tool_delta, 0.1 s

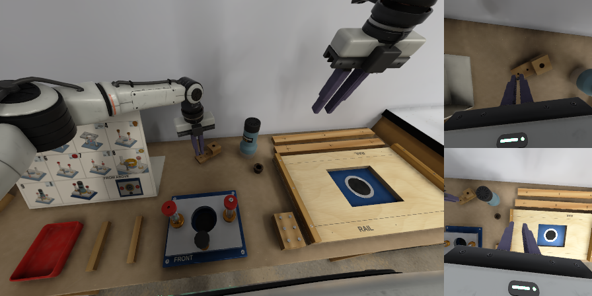R 268 212 345, 0 98 21, 100 0 1, 24. L -93 454 406, 0 100 0, 93 0 36, 9. Base. Head -6 47. Camera 511, 0 73 68, 100 0 0

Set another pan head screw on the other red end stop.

R500500499 L476487462500499503491 B500500500
